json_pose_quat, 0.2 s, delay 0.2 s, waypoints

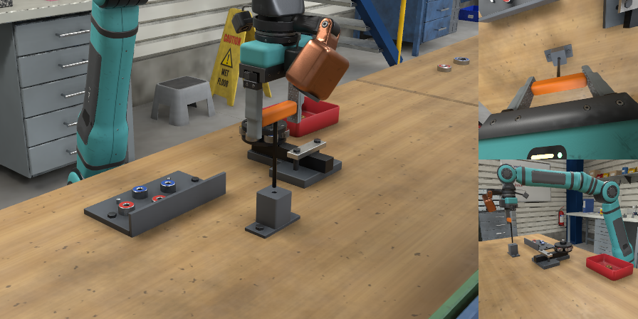R 791 -179 169, 0 0 -100, -4 100 0, 83. Camera 1378 -882 483, -63 68 -38, 73 69 1
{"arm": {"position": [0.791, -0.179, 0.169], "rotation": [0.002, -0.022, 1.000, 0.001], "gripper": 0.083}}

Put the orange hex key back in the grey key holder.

{"arm": {"position": [0.792, -0.179, 0.143], "rotation": [-0.001, -0.018, 1.000, 0.003], "gripper": 0.073}}
